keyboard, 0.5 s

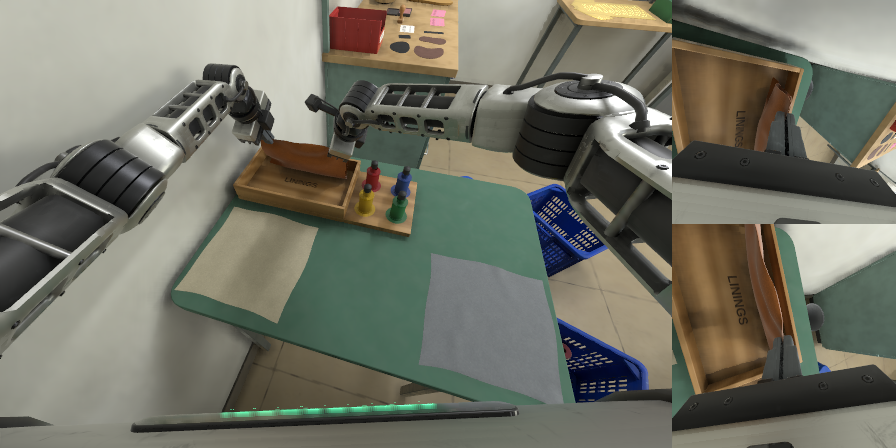R -1 409 534, -21 83 51, 24 -46 85, 2. L -181 412 584, 13 88 45, 24 -47 85, 2. Base. Head -2 54. Camera 542, 0 81 59, 100 0 0

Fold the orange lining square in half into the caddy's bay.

R> a7 f21 s23 k2 x2 L> a6 f20 s23 k1 j1 x1
